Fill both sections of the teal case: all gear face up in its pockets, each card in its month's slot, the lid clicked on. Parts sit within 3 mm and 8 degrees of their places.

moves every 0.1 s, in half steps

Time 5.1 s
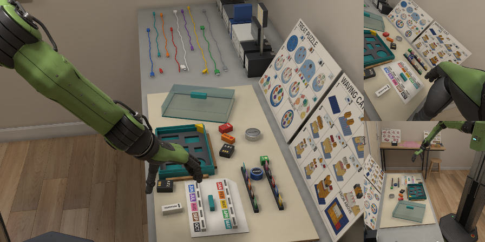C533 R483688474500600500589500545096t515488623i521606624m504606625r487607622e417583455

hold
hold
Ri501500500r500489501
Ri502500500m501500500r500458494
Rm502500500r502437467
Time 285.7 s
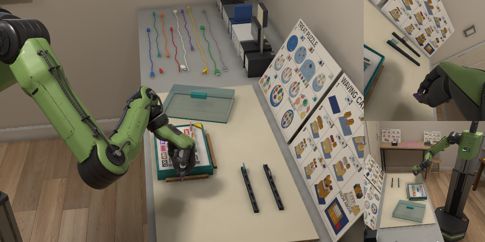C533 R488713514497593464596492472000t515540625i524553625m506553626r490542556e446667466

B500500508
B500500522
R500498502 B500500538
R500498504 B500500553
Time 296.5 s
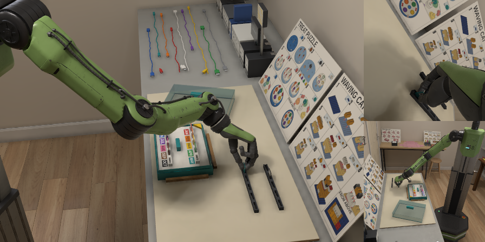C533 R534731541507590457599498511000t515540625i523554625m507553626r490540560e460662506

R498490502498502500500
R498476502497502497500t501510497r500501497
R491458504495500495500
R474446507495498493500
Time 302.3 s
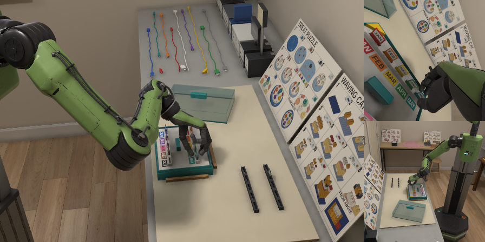C533 R498722549510590458598497517015t515532624i524562626m507562626r490540566e457674492

R500466500e498464500
R498474500e498472500
hold
R500498500
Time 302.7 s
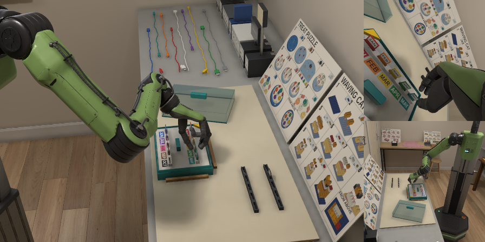C533 R498717549510590458598497517015t515532624i524562626m507562626r490540566e457668492

hold
hold
hold
R536500496495502497500t500499500
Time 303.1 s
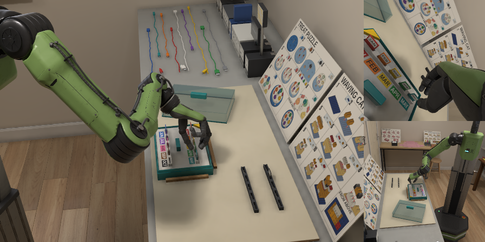C533 R498717549510590458598497517015t515532624i524562626m507562626r490540566e457669492

R574500489487502495500
R595504486484504497500
R598510482486504497500
R597512476490506498500
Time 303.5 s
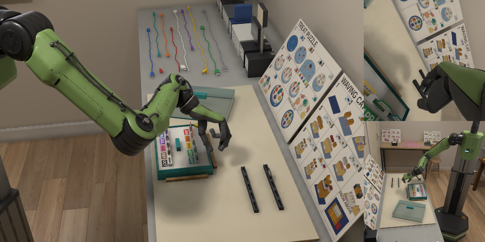C533 R516718546510585449599497515016t515531624i524562626m507562626r490540566e461667497

R596512474492506498500
R594512471494504499500
R595514469496504501500
R596516466
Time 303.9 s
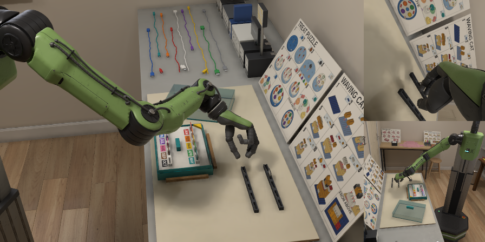C533 R535721540508583444599498511016t515531624i524562626m507562626r490540566e465665505

R590516464500502500500
R573514467502502500500
R551512474504500501500
R528508486
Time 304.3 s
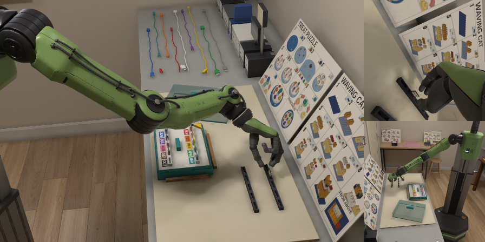C533 R551724534506583445600499509016t515531624i524562626m507562626r490540566e468662513

R511502494
hold
R500498498
hold
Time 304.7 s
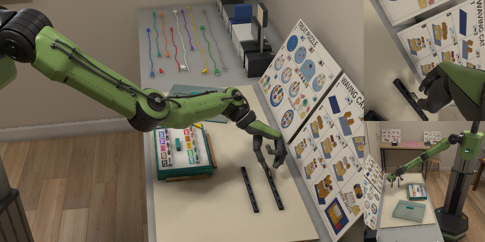C533 R552725533506583445600499510016t515531624i524562626m507562626r490540566e469662513

hold
R498512500502500500500
R498524500506500501500
R498528500506500501500
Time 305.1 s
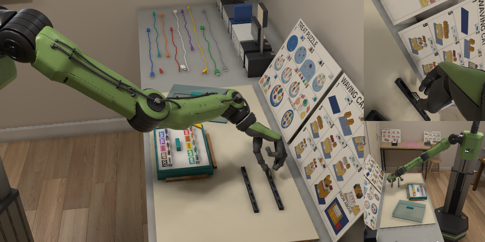C533 R552727533506584446600499510016t515531624i524562626m507562626r490540566e468662514

R500520500504500501500
R500514500504500501500
R500510502
hold
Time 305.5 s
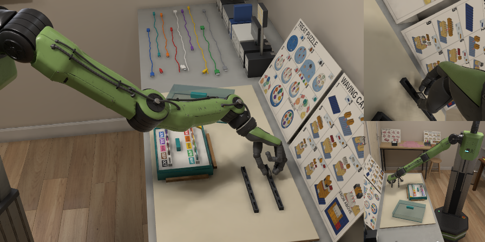C533 R552731533506586449600499510016t515531624i524562626m507562626r490540566e468663515

R500502500
hold
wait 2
Rt500504500i500493499m499494499
hold
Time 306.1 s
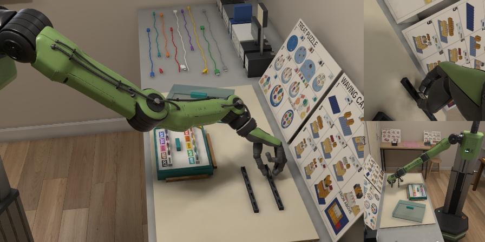C533 R552731533506586449600499510013t515532624i524560626m507560626r490540566e468663516

Rt500504501i500494500m500494500
Rt500504500i500495500m500495500
Rt500505500i500495500m500495500
Rt500505500m500496500
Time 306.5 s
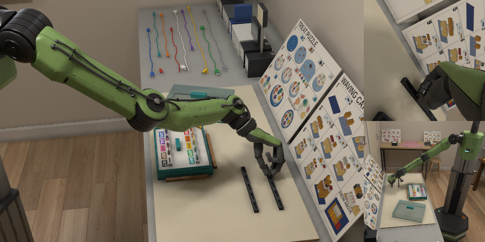C533 R552731533506586449600499510001t515537625i524553626m506553625r490540566e468663515

Rt500501499i500499499m500500499
Rt501505498i499497499m500498499r500500499
Rt501509497i498495498m500497498r500500497
hold
